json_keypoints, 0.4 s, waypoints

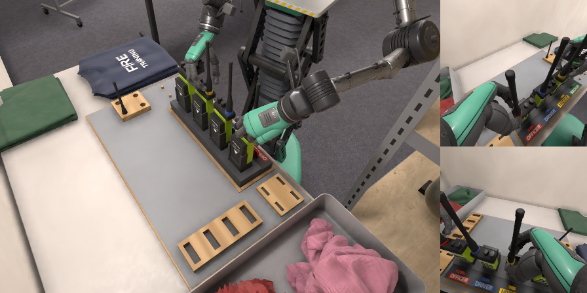R 386 -5 226, 10 48 -87, 93 -36 -9, 26, tips 15 26 124, 24 68 125, 7 67 125, -10 41 65, -22 40 58. L 446 193 229, -37 -30 -88, -83 54 17, 26, tips 15 -26 124, 24 -68 125, 6 -67 126, -10 -40 66, -21 -39 59. Base. Camera 888 441 786, -48 -39 -79, -63 78 0
{"right": {"points": [374.8, -62.0, 331.4, 364.8, 3.4, 228.6, 408.0, -13.2, 224.3], "thumb": [14.9, 26.1, 124.2], "index": [23.6, 67.7, 125.2], "middle": [6.9, 67.5, 125.4], "ring": [-9.8, 41.1, 64.7], "little": [-21.7, 39.8, 58.4]}, "left": {"points": [490.6, 230.0, 334.0, 426.8, 205.9, 232.6, 464.9, 181.1, 225.0], "thumb": [14.7, -26.3, 124.4], "index": [24.1, -67.5, 125.3], "middle": [6.3, -67.3, 125.6], "ring": [-9.6, -40.4, 65.9], "little": [-21.1, -38.6, 59.4]}, "base": [0.0, 0.0, 0.000]}

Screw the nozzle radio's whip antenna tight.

{"right": {"points": [419.8, -57.5, 329.5, 367.5, -16.1, 227.1, 409.6, 3.5, 224.1], "thumb": [14.8, 26.2, 124.2], "index": [23.9, 68.5, 125.5], "middle": [6.8, 67.1, 125.3], "ring": [-9.8, 40.1, 65.3], "little": [-20.8, 38.8, 59.8]}, "left": {"points": [454.3, 251.3, 334.0, 427.4, 192.0, 231.9, 459.9, 196.3, 226.2], "thumb": [14.8, -32.8, 124.4], "index": [24.1, -60.9, 125.4], "middle": [6.3, -59.0, 125.7], "ring": [-9.6, -40.4, 66.1], "little": [-21.5, -38.7, 58.9]}, "base": [0.0, -0.1, 0.000]}
